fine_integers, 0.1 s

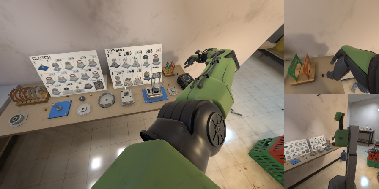R 267 -807 104, 40 25 -88, 43 -90 -6, 17, tips 15 24 124, 15 70 125, 7 43 74, -10 40 66. Base. Head -49 54. Camera 98 -55 621, 38 -44 -81, -75 -66 0
26687,-80748,10450,-28340,-6143,-6910,1714,1465,2448,12385,1508,6979,12521,650,4345,7450,-997,3983,6570,0,0,0,-8497,9495

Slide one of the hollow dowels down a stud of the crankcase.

26751,-80847,8116,-28282,-6170,-6906,1758,1457,2377,12384,1489,6992,12517,646,4357,7476,-999,3985,6542,12,0,0,-8480,9496
